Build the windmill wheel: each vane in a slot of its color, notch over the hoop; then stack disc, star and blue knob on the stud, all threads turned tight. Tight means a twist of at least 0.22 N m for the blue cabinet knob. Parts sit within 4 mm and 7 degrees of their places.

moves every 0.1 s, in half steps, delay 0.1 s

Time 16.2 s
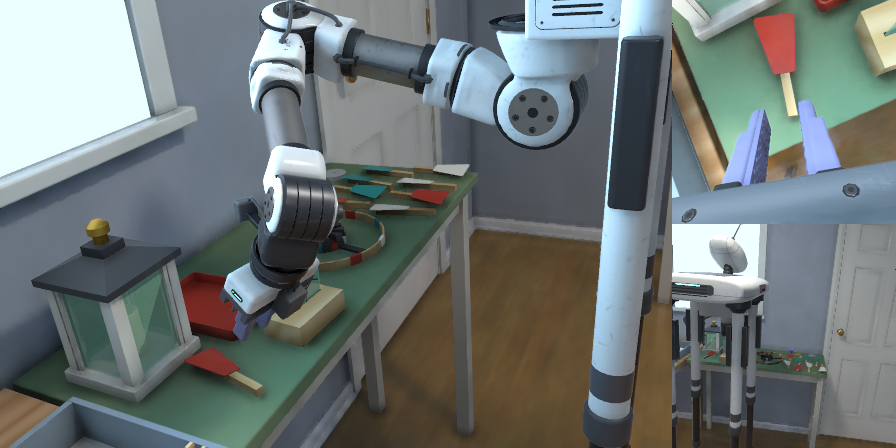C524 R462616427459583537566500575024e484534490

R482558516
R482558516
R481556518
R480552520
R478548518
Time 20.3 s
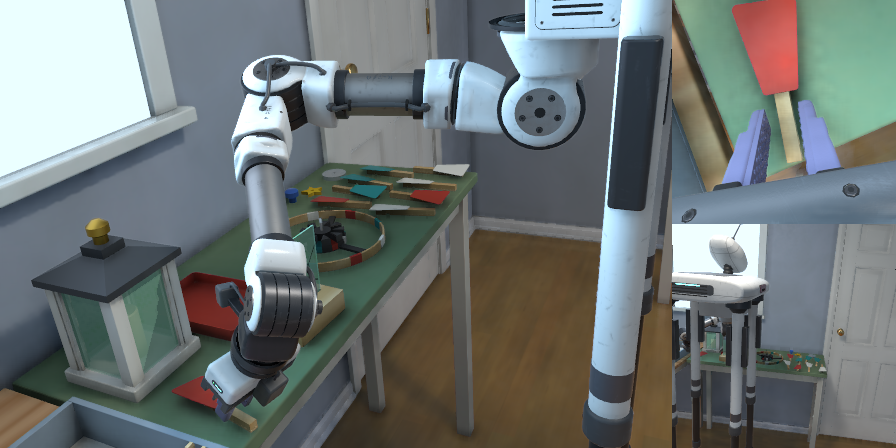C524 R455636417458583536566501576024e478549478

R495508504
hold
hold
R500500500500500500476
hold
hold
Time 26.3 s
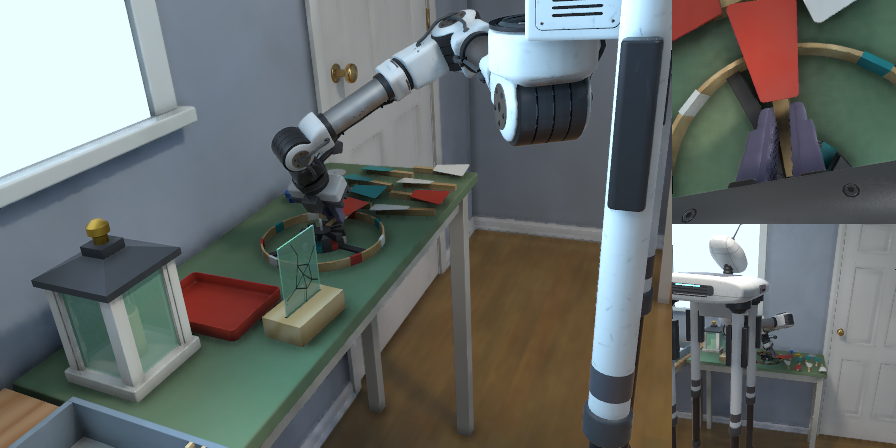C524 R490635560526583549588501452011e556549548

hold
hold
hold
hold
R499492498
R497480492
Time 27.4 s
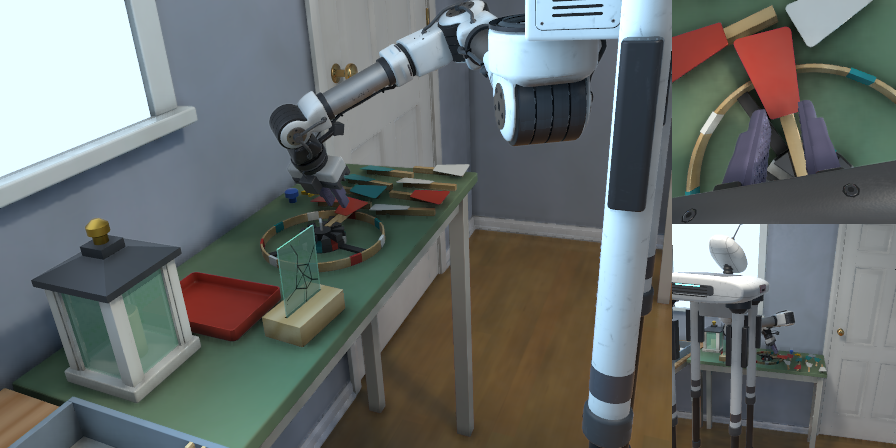C524 R493626564530586542581500442024e559545548

R530496552490534507500
R528498549491534509500
R528498549494534509500
R528498549494534509500
R527500547493534510500
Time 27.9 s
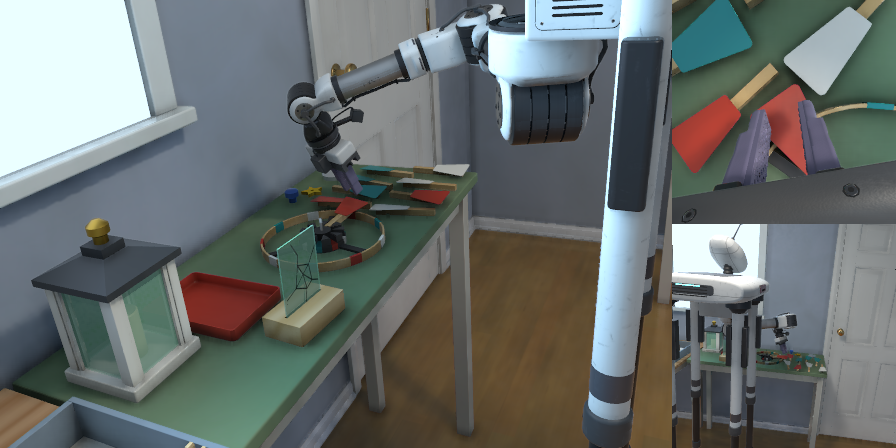C524 R501625578534591525558500419024e567547549

R527500547493534510500
R527500547495534511500
R525498548497534510500
R523498550497532512500
R525500548497532512500
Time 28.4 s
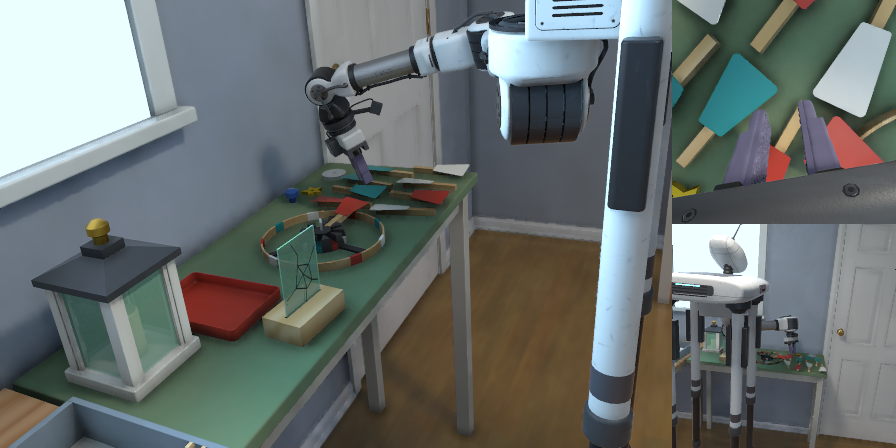C524 R508625591530595509529500404024e571551549

R526500550498534511500
R523498550498534511500
R523498550499534513500
R525500551501534512500
R525500551501534512500
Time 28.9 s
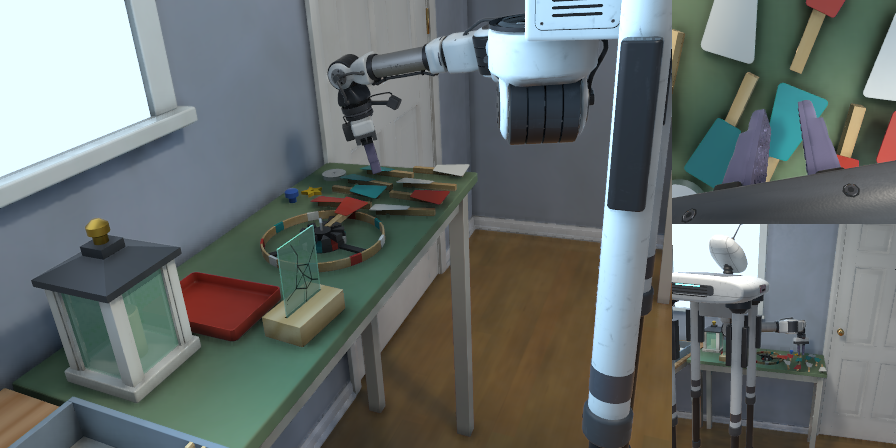C524 R515625604519598499498499400024e574554549

R523500552503534510500
R523500552504534512500
R524500554504534512500
R528502556504534512500
R525504556505532511500
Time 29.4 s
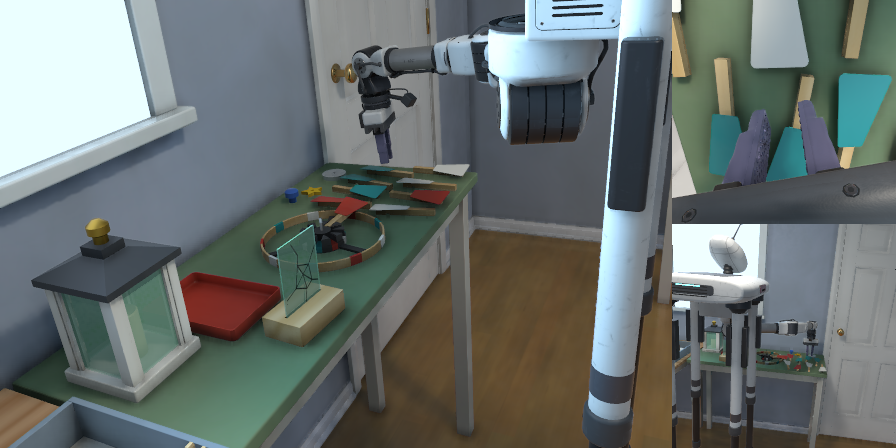C524 R522625619508600497466499406024e572557549

R526508553506528508500
R521508546505524506500
R516508536504516505500
R509504523502510503500
R504502509
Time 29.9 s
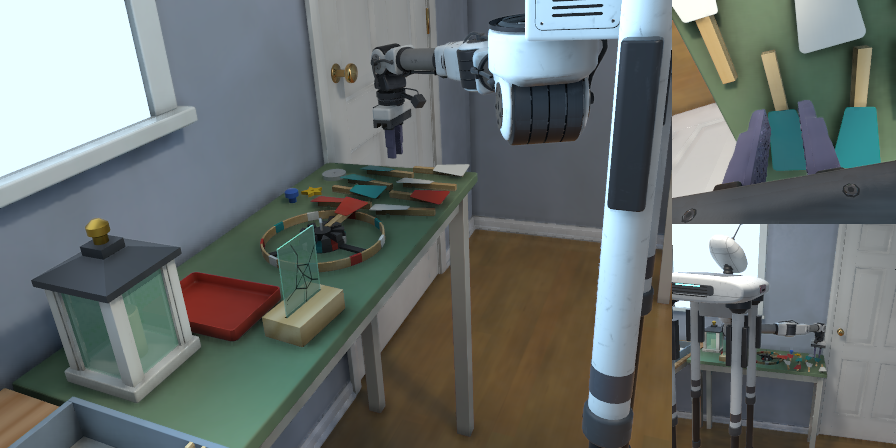C524 R528627630500600499446499416024e566560549

hold
hold
hold
R500510500
R500522500
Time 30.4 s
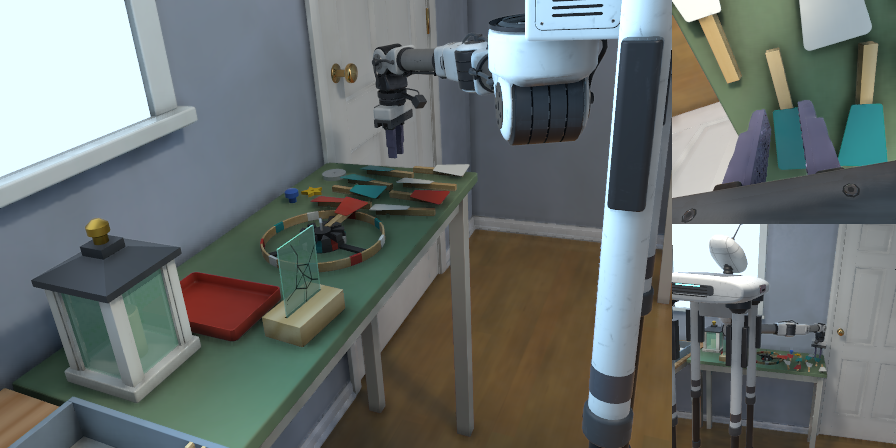C524 R528627631500600499445499416024e565561549

R500536500
R500542500502500499500
R500544500
R501538502
R501528502
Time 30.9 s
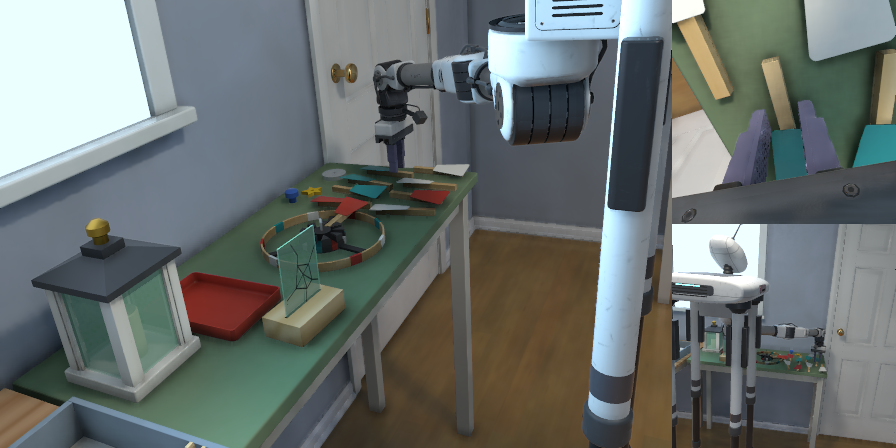C524 R528637631500600500445500416024e563565549

R500520500
R500510500
R500504500
hold
R500500500500498500500
hold
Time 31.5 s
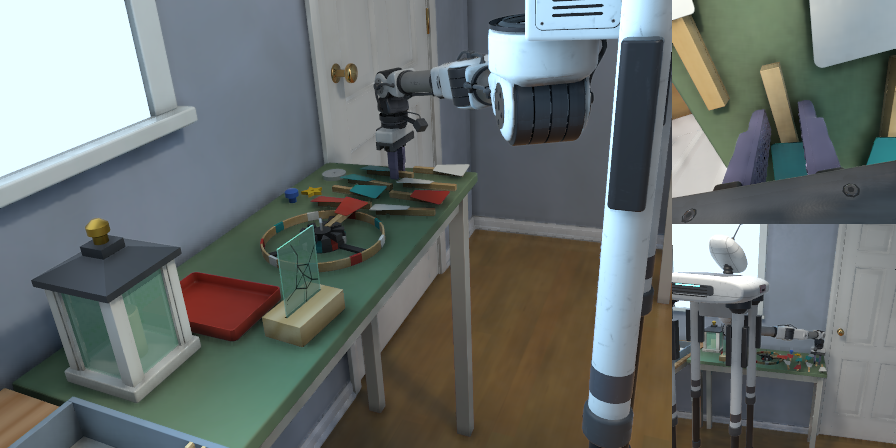C524 R528641631500600500445500416024e562568548

hold
R500500500500500500476
hold
hold
hold
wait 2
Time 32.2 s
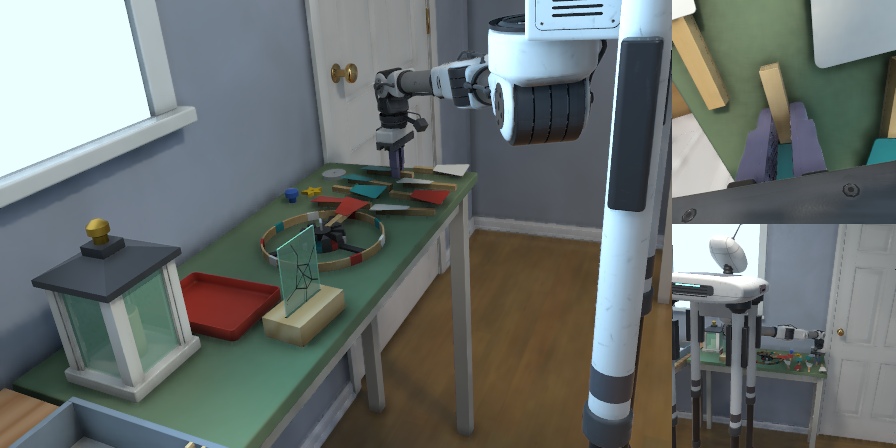C524 R528641631500600500446500416011e562568548

R500498500
R500486500
R498472497
R492458479500492500500
R487450458500482500500
R478454435500474500500
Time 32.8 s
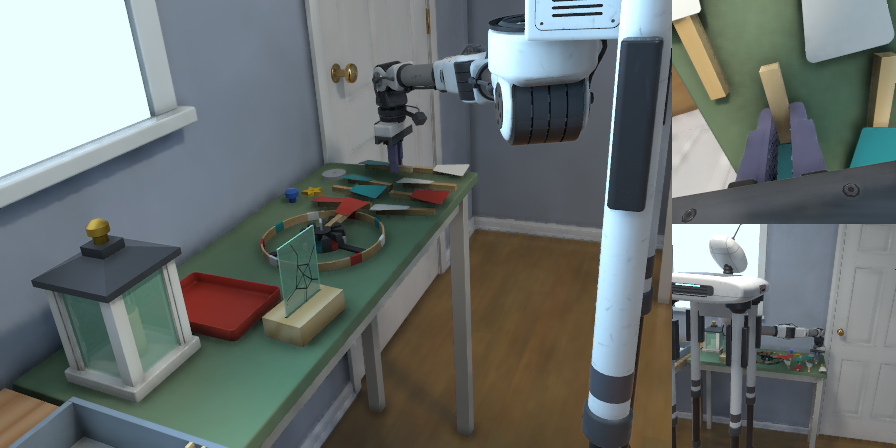C524 R527635629501600500448501415011e567565549

R470464418498468501500
R467474410498464501500
R466482411498464501500e549490492
R464488415498464501500e535494494
R464492415497464500500e525494497
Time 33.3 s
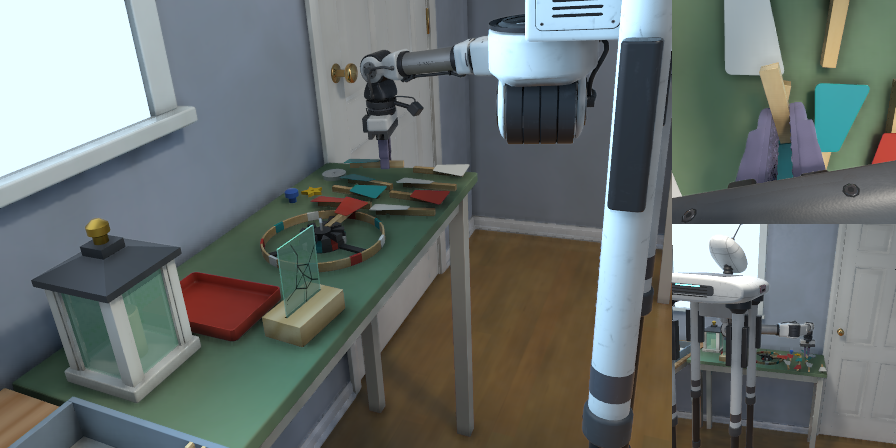C524 R520626609500600501475501403011e586558547

R462492416498464501500e518492497
R461496415498464501500e510498497
R462496416500464500500
R462496416500464500500
R462496416498464501500
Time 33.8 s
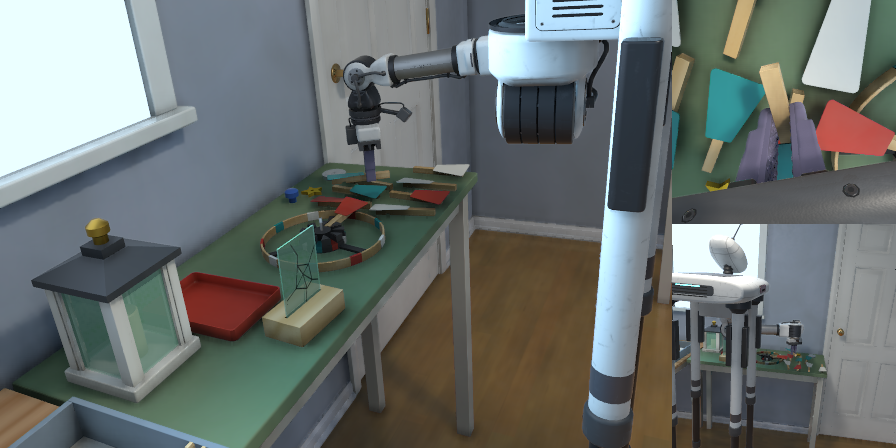C524 R509625586500600501508501400011e590556546

R462496416497464500500
R460494418499464498500
R462496416500464500500
R463496418498464501500
R463496418498464501500
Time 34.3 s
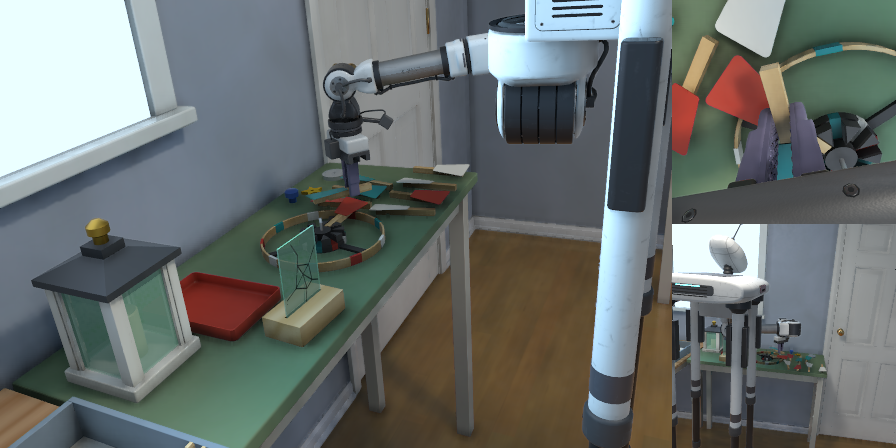C524 R499623563500600501542501409011e587554547

R464496423500466500500e475504506
R466498429500466500500
R470504438498464501500
R474508447498464501500
R477510458500464500500
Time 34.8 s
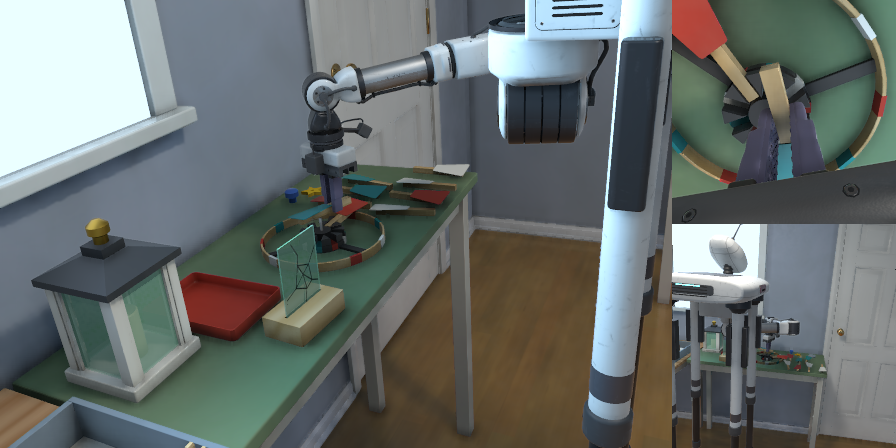C524 R489623543500600500569501428011e579555548

R479510464500464500500
R481512470500466500500
R482514476500466500500
R484518482500464500500
R487518485500464500500
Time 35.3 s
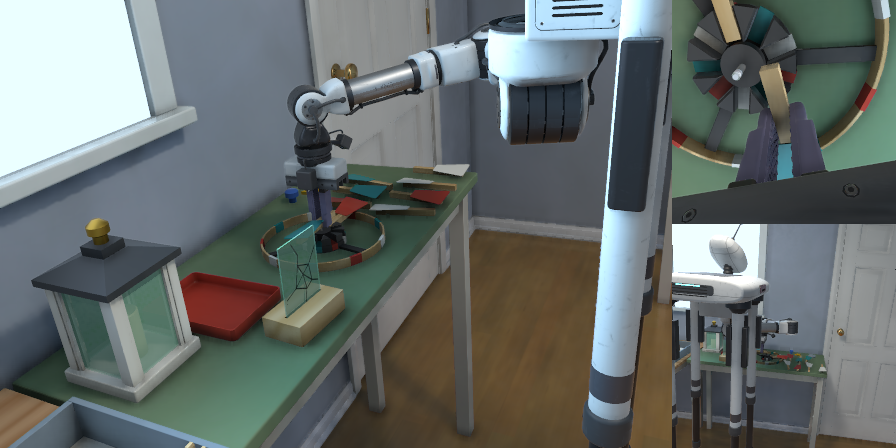C524 R483626534500600500589500455011e572556549

R489516488500468500500
R489514491500472500500
R491512494498480501500
R494508495498486501500
hold
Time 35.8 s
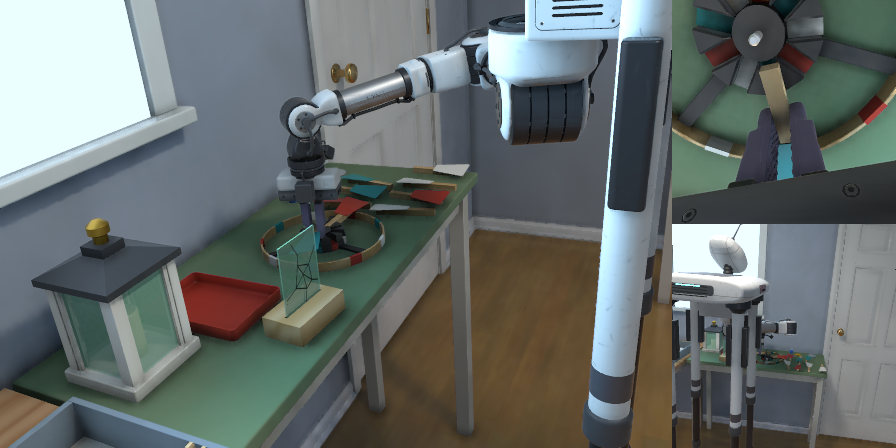C524 R480630531500600500598500481011e568558549

hold
hold
R500510497504500499500
R500518497507498500500
R499522498
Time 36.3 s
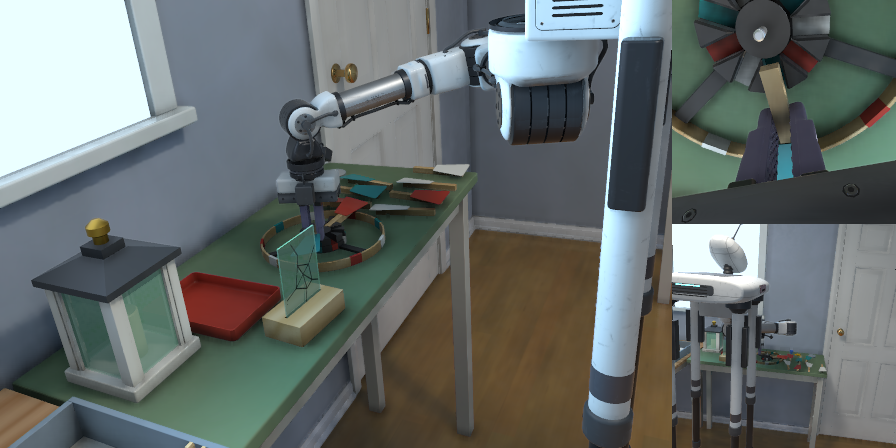C524 R480632530500600501599500484011e567558549

R500524500501500502500
R501522502
R500516500
R500510500
hold
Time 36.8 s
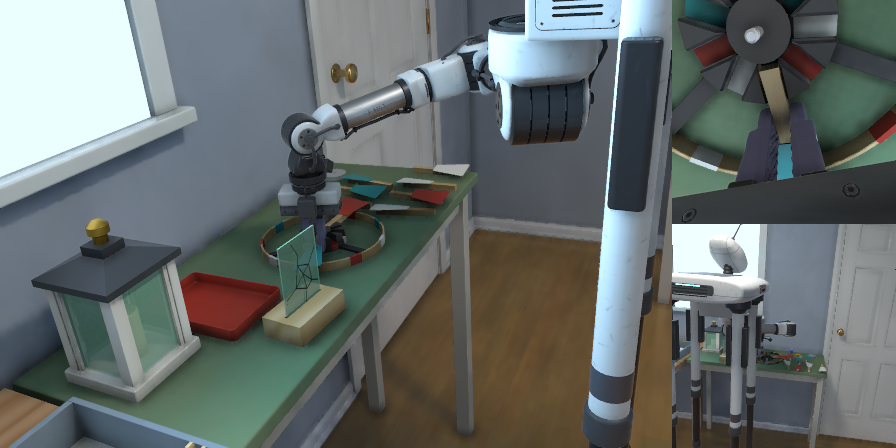C524 R480637530499600502599501485011e567561549

hold
R500506500503500498513
hold
hold
hold
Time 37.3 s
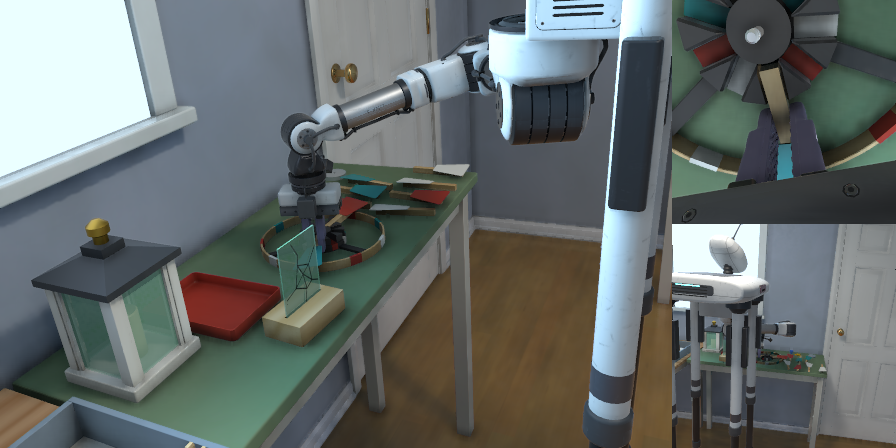C524 R480637530500600502599501485011e566561549

hold
hold
R501490502
R500476500
R504458509503498500500
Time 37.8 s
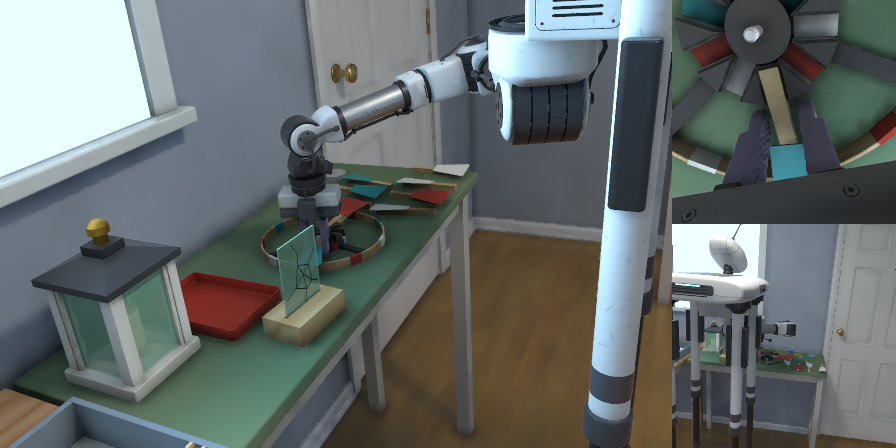C524 R480637530500600503599501485024e566560549

R514440527506492501500
R526442550510484500500
R537458572514476499500
R542478586517470500500e557478493
R543492587520468500500
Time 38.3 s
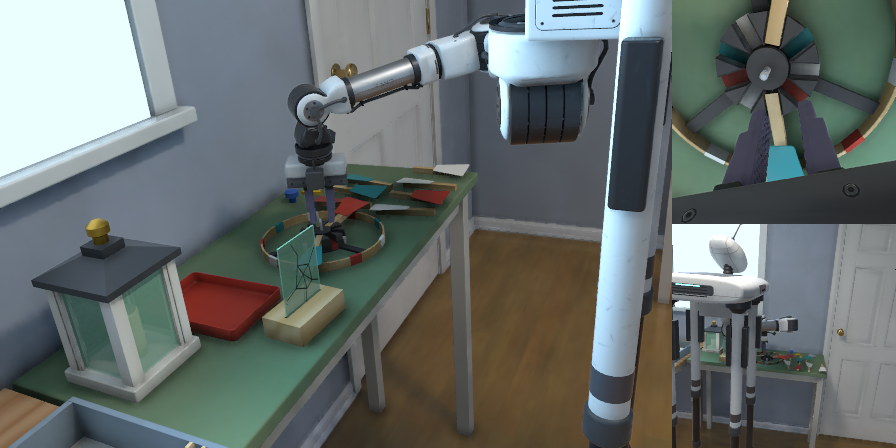C524 R485624540499599510600501497024e574551549

R543500587520468500500
R542504586520468503500
R540506587521468505500
R540506587519470506500
R540506587519470506500
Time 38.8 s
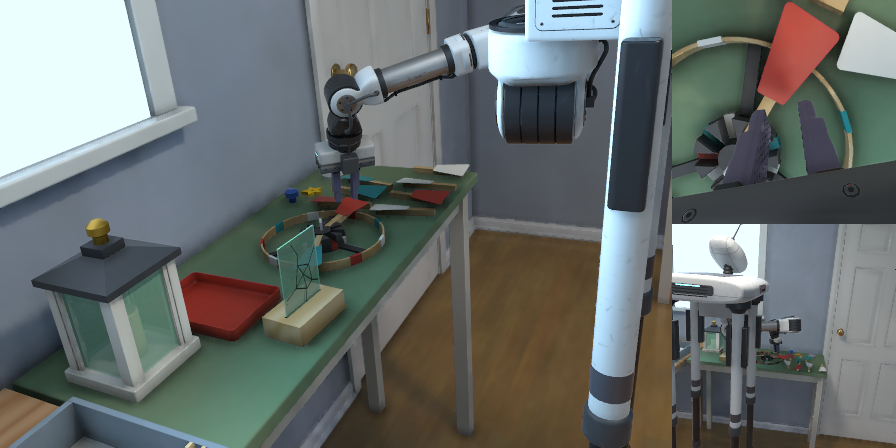C524 R497624564492596527596501527024e590548545

R539506585519468509500
R538506584519468509500
R540506582517468510500
R540506582517468510500
R539506585517468513500
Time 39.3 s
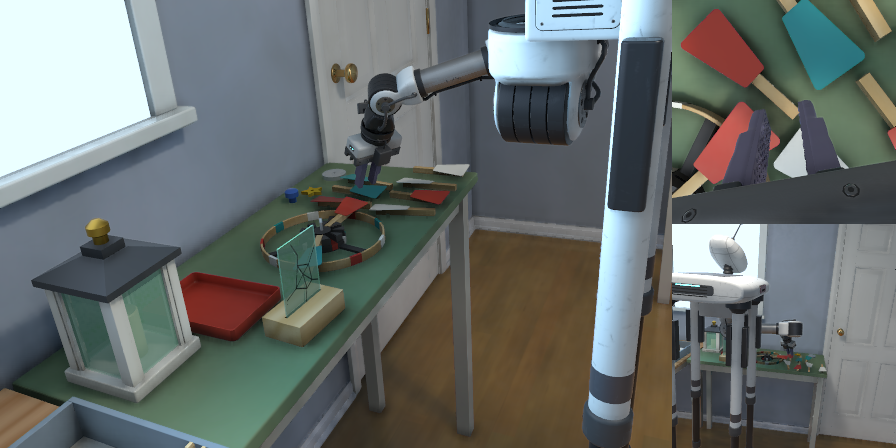C524 R508626587475589538584500554024e606551539

R538508584515470514500
R537510579514472512500
R532510568511478509500
R522510548507486507500
R513506528505492504500
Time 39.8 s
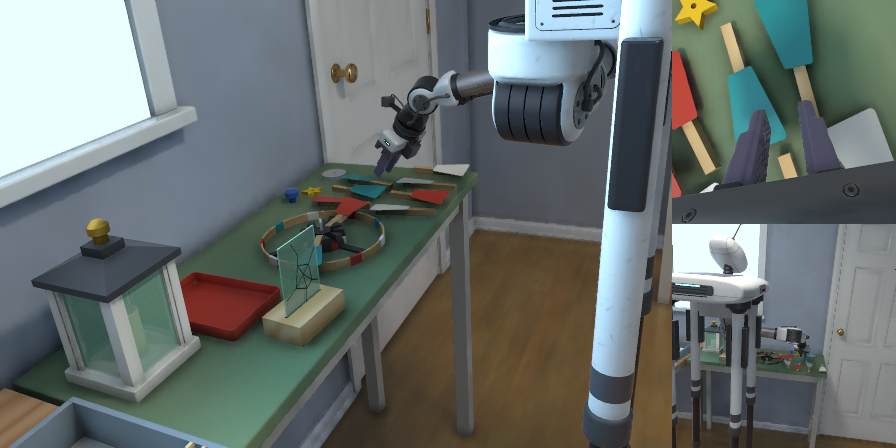C524 R518628608456581539567500574024e615558534

hold
R501500502
hold
hold
R492512506
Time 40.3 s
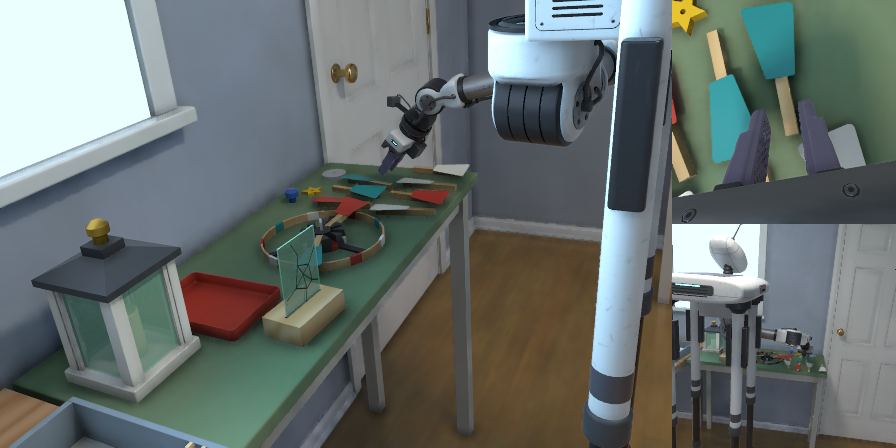C524 R520629612453579539564500577024e616560534

R484524512498498501500
R478536518
R478540521
R482532516499500498500
R487522509
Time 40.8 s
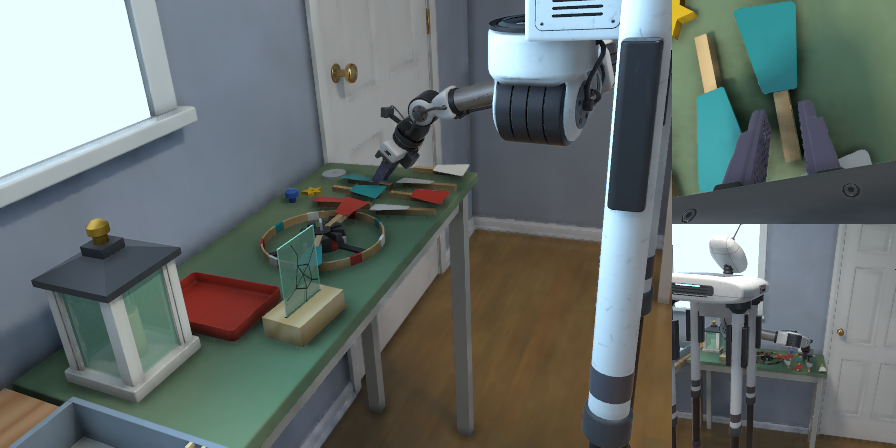C524 R515637616453579538563501577024e610565537

R495510506
hold
R500500500
hold
R500500500500500500476
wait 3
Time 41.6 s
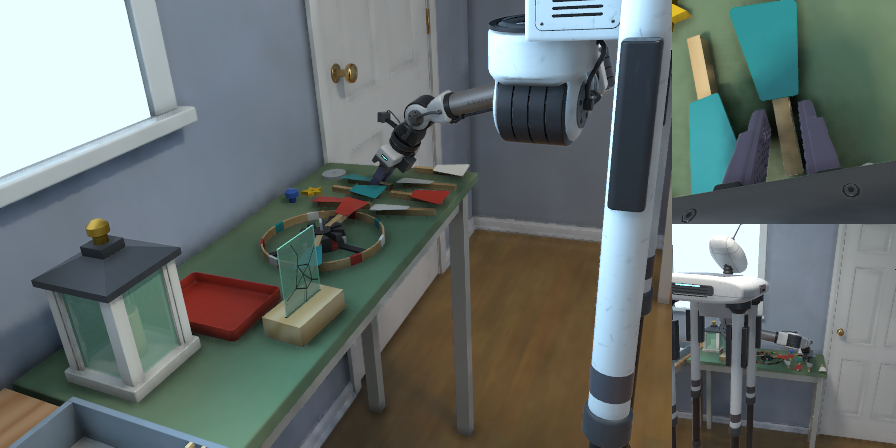C524 R514639617453580538563501577024e608567538

hold
hold
R500498500
R500486500
R498470497
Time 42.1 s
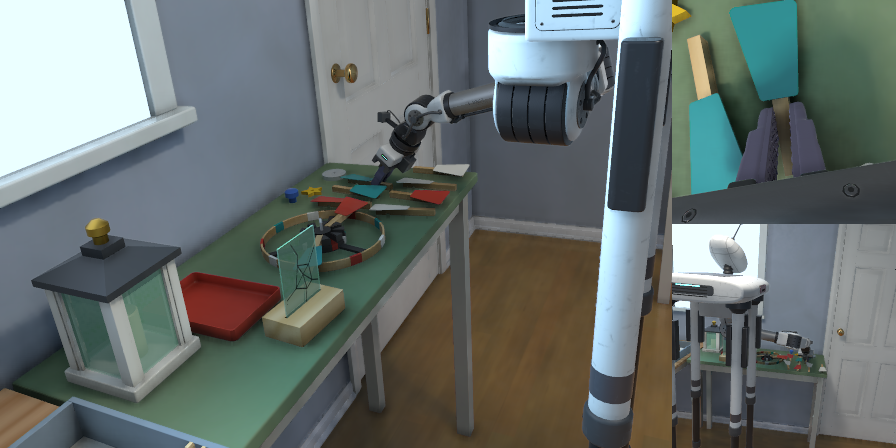C524 R514639617453580538563501577011e608567538

R487456482
R473448463
R458460442
R445476424500498500500
R439488416
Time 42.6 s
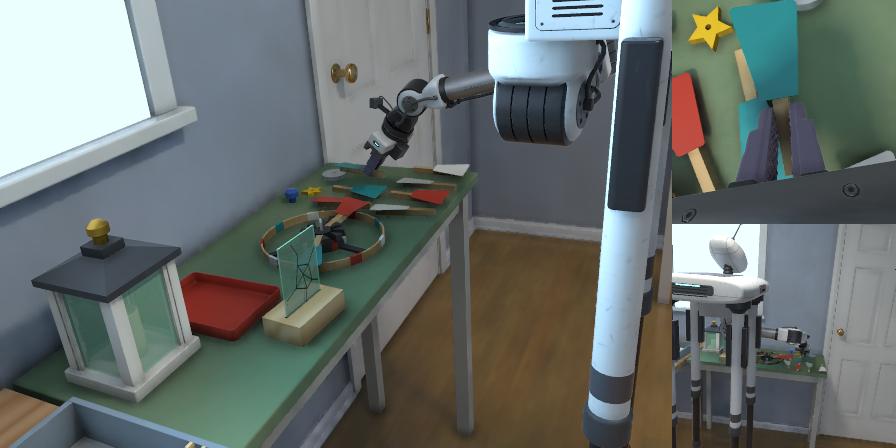C524 R509628609453580538564500577011e609559538

R438496414
R438500414
R438500414
R438500414e464504516
R438500414499498498500e458506518
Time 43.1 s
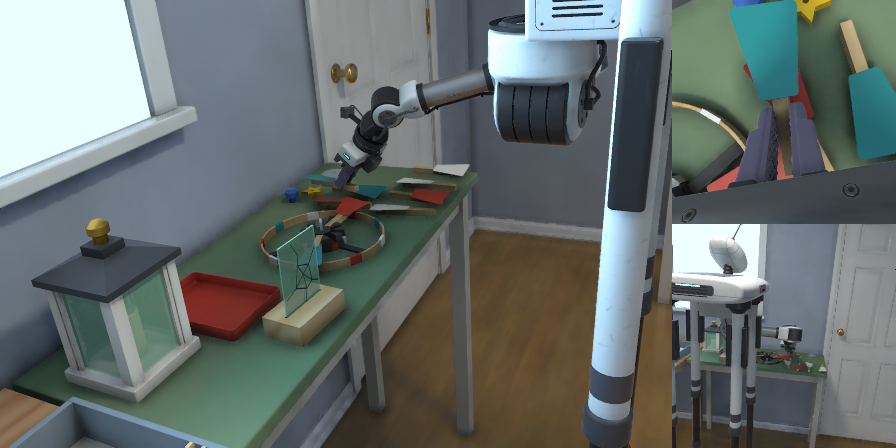C524 R492626586453580538563500578011e604559540

R436502415e450514519
R438504417e448522517
R445506424e449522515
R452510431e452522512
R464512450e460516509
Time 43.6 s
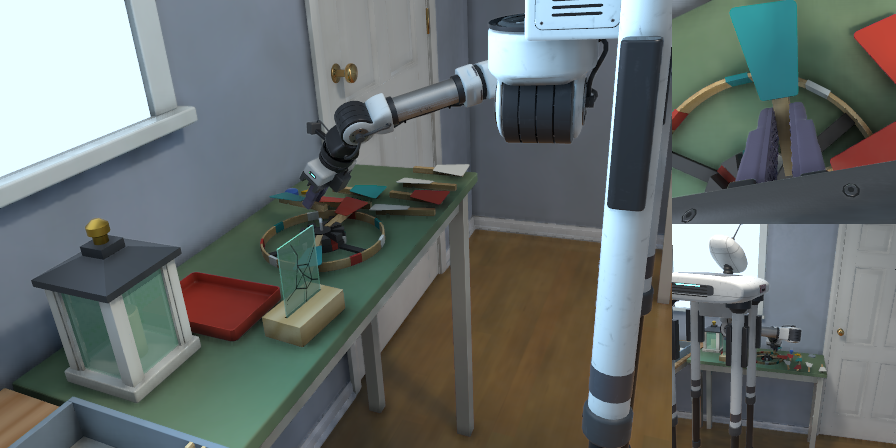C524 R475627564453580538563500578011e591563545

R477508468
R488504484
hold
hold
hold
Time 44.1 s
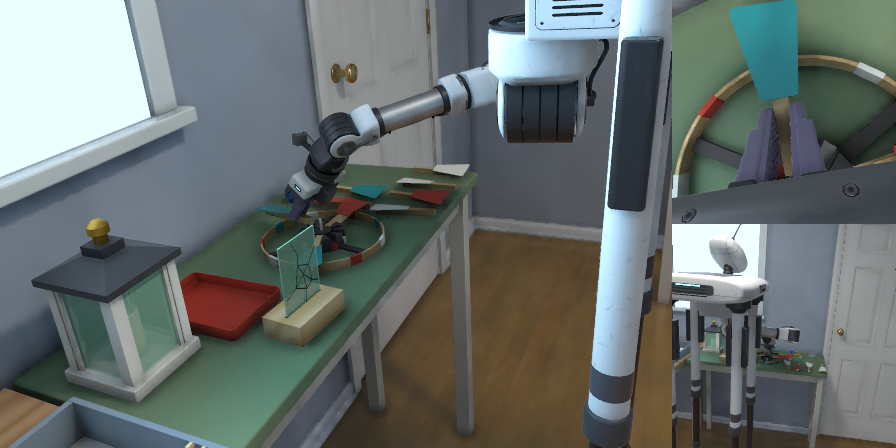C524 R469629556453580537562500578011e585566547

R502508503
R502516506
R501520504
R501520502
R502518499
R500516500
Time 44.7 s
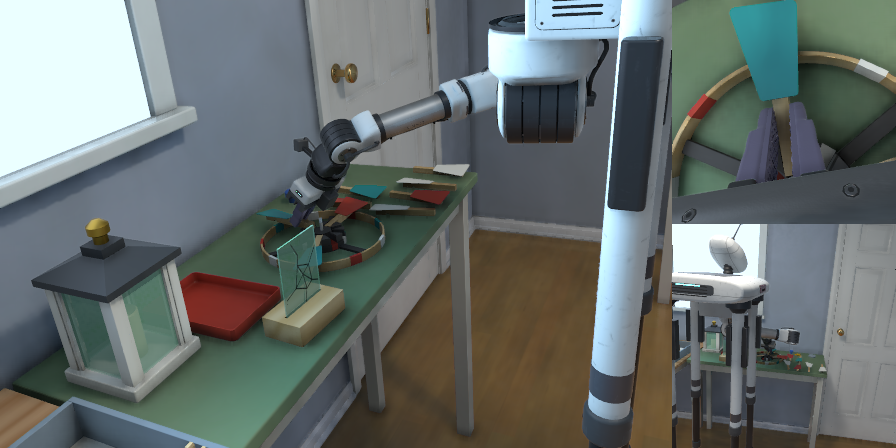C524 R470633556453580537562500578011e585568546

hold
hold
hold
R500500500500500500513
hold
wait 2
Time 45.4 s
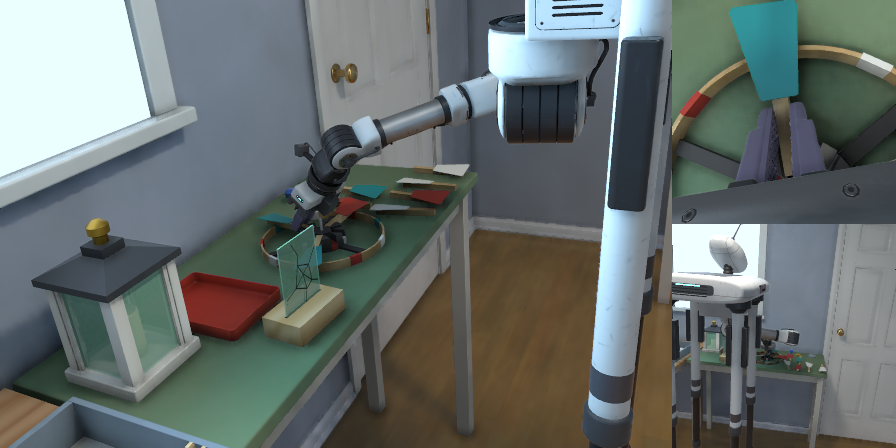C524 R470635556453580537563500578011e585569546

hold
hold
R503494498
R508484494
R518472497
R530460508500496500500
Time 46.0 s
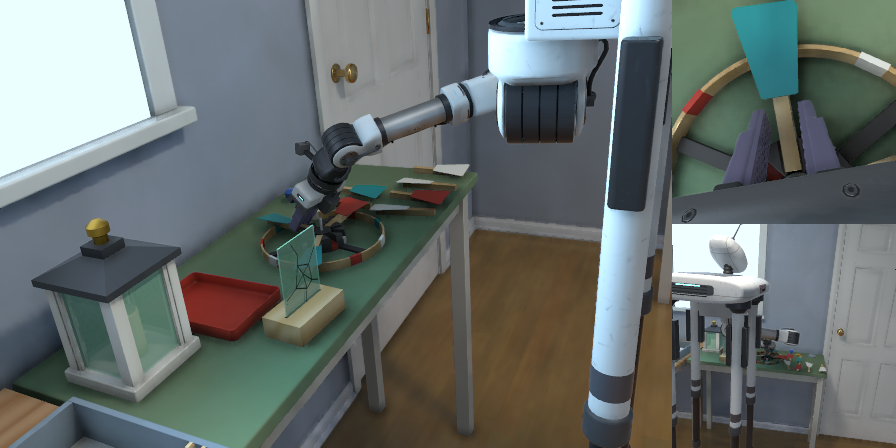C524 R470633556453580537562500578024e586568546

R545462524500492500500
R560474548500488500500e568456481
R566486561500484500500e571454476
R570494566500482500500
R570500566499482498500
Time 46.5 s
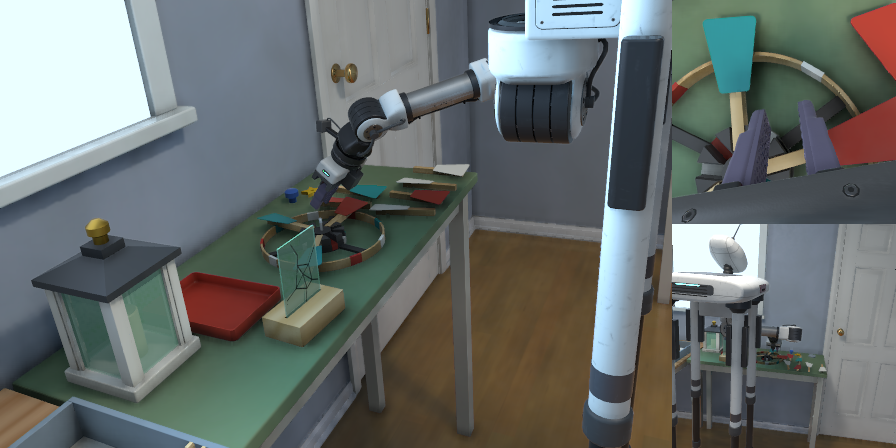C524 R483626565450580533555500583024e601558542

R570502566499482498500
R564506562500484500500
R557510555500486500500
R546510543500490500500
R532508531500494500500
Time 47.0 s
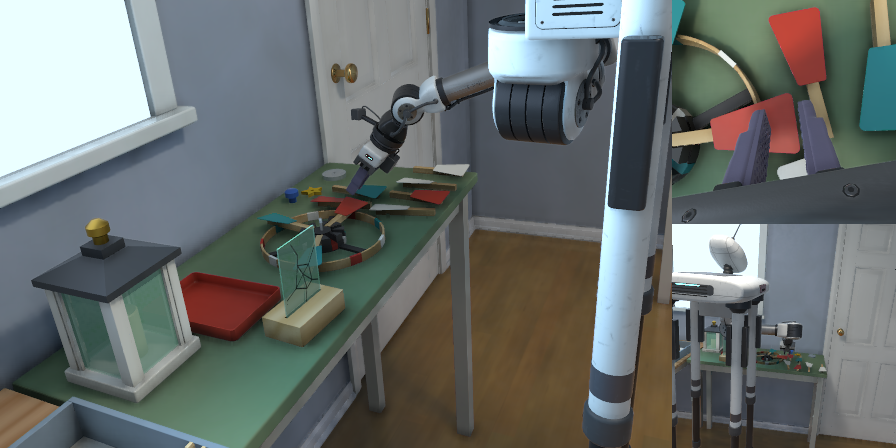C524 R501627581446581525542500591024e613551536

R517506517502496499500
R507502507
hold
hold
hold
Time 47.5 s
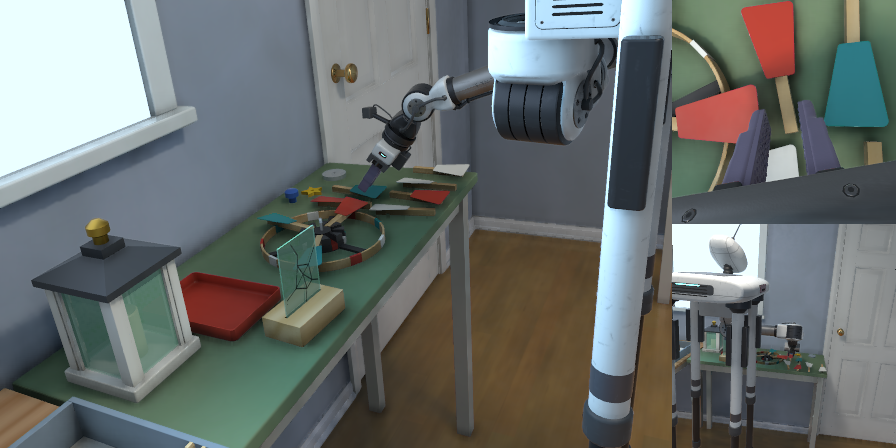C524 R506628586446581523539500592024e615552534

R494510502
R488518504
R480528507497500500500
R477534509
R477536509
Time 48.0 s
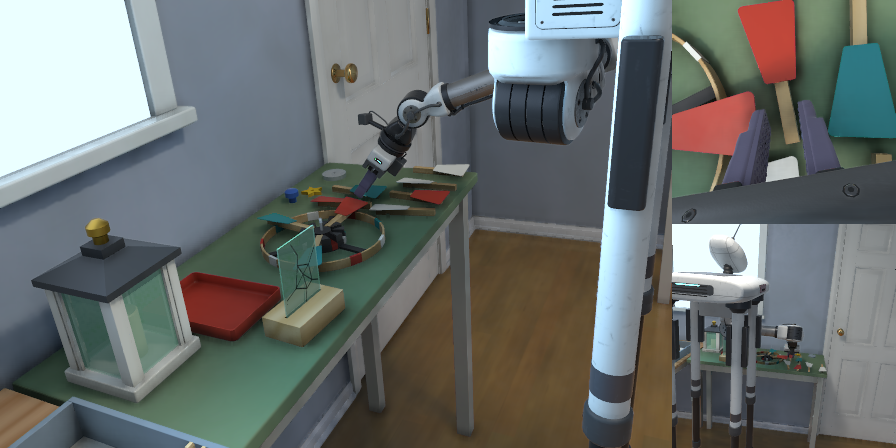C524 R503632587446581522539500592024e613555536

R479530508
R485524506
R489516505
R494508502500498500500
hold
